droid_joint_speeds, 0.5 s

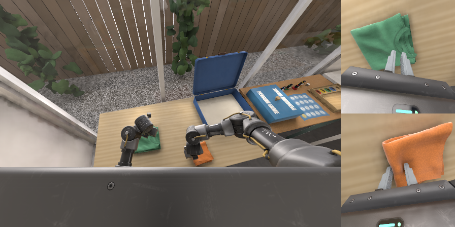R joints 49 14 -111 94 -73 -46 162, 293 -159 20, 4 -18 -98, 23 -96 18, 31. L joints 0 -6 -6 105 -46 -102 33, 407 139 118, 14 3 -99, -31 -95 -7, 14. Torso joints 938. Base. Head 0 58. Camera 119 0 839, 53 0 -85, 0 -100 0

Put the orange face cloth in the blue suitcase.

[0.02, 0.01, -0.03, 0.01, 0.02, 0.03, 0.00, 0.81, 0.00, 0.00, -0.01, 0.00, 0.00, 0.00, 0.01, 0.87, 0.000, 0.000, 0.000, 0.000, 0.00, 0.00]
